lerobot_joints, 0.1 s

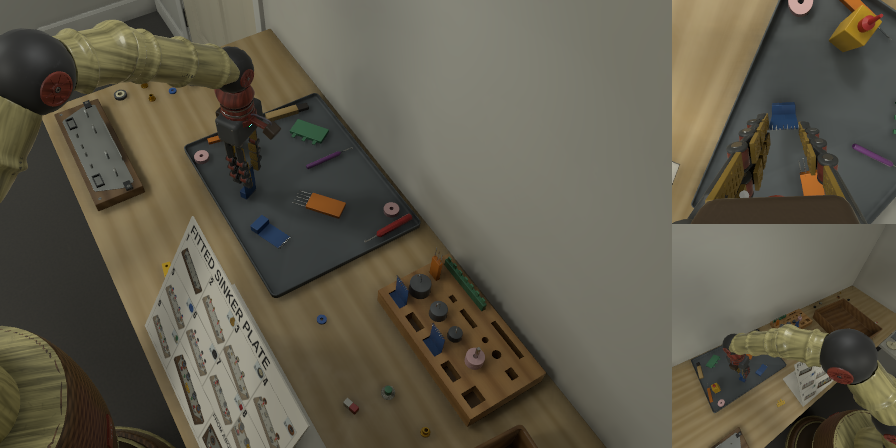R joints -41 42 4 85 0 49 -96, 548 451 92, 0 0 -100, 68 73 0, 37. Torso joints 187. Base. Camera 532 -506 1196, 12 57 -81, 98 -22 -1
{"j1.pos": -41.0, "j2.pos": 41.7, "j3.pos": 4.2, "j4.pos": 84.6, "j5.pos": -0.1, "j6.pos": 49.1, "j7.pos": -96.1, "grip.pos": 28, "t1.pos": 186.5, "forward.pos": 0.0, "left.pos": 0.0, "turn_left.pos": 0.0}

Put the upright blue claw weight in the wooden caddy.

{"j1.pos": -41.0, "j2.pos": 41.3, "j3.pos": 4.2, "j4.pos": 84.9, "j5.pos": 0.0, "j6.pos": 48.9, "j7.pos": -95.4, "grip.pos": 20, "t1.pos": 186.5, "forward.pos": 0.0, "left.pos": -0.1, "turn_left.pos": 0.0}
